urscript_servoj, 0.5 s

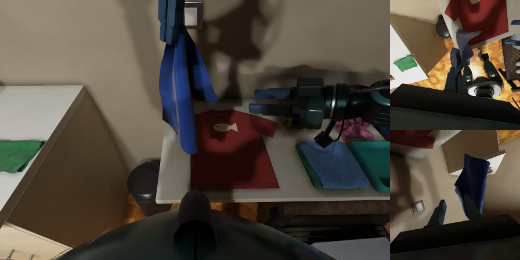R joints 105 76 -117 125 -25 17 107, 431 -138 1145, 40 87 -30, -91 42 -1, 43. L joints 146 6 -123 80 -37 92 19, 421 42 1291, 1 17 -99, -57 -81 -14, 2. Torso joints 482. Base. Head 0 48. Camera 108 0 1408, 67 0 -74, 0 -100 0
servoj([1.8373, 1.3302, -2.0430, 2.1899, -0.4437, 0.2926, 1.8607]) # right
rq_move(155) # right
servoj([2.5409, 0.0975, -2.1470, 1.3942, -0.6538, 1.6140, 0.3318]) # left
rq_move(251) # left
set_torso([0.482])
set_base([0.000, 0.000, 0.0000])
set_head([0.0016, 0.8375])

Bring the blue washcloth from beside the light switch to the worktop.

servoj([1.7650, 1.2188, -1.9702, 2.1111, -0.3793, 0.3053, 1.8076]) # right
servoj([2.5412, 0.0975, -2.1471, 1.3943, -0.6535, 1.6138, 0.3329]) # left
rq_move(248) # left
set_head([0.0020, 0.8358])
